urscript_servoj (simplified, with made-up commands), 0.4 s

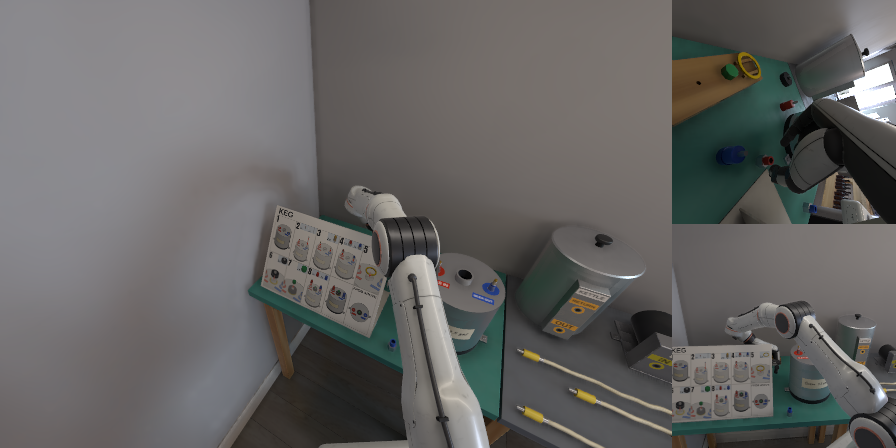R joints -4 54 63 -69 111 65, 661 -76 68, -38 3 -93, -11 -99 1, 24, tips 21 35 176, 22 99 178, 8 62 106, -14 57 94, -30 56 85. Torso joints 467. Base. Camera 29 154 787, 79 -3 -61, -4 -100 0
servoj([-0.0705, 0.9478, 1.0995, -1.2062, 1.9436, 1.1263])
rq_move(210)
set_thumb([0.021, 0.035, 0.176])
set_index([0.022, 0.099, 0.178])
set_middle([0.008, 0.062, 0.106])
set_ring([-0.014, 0.057, 0.094])
set_little([-0.030, 0.056, 0.085])
set_torso([0.467])
set_base([0.000, 0.000, 0.0000])

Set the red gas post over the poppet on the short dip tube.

servoj([-0.0755, 0.9552, 1.0843, -1.2024, 1.9847, 1.1235])
set_thumb([0.022, 0.034, 0.176])
set_index([0.022, 0.098, 0.178])
